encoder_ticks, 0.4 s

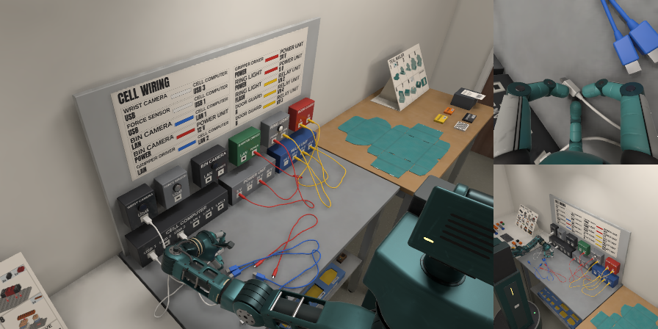R joints 77 60 36 -73 -96 -93, 24 -586 7, -53 -7 -85, 84 11 -53, 23, tips 0 -20 136, 17 10 136, -17 10 136. Torso joints 484. Base. Camera 512 5 976, -58 -54 -61, -69 72 1
2929,2725,2452,1223,953,990,23,0,-20,136,17,10,136,-17,10,136,484,0,0,2048

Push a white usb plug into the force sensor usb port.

2929,2727,2443,1225,955,996,14,0,-20,136,10,6,137,-10,6,137,484,0,0,2048
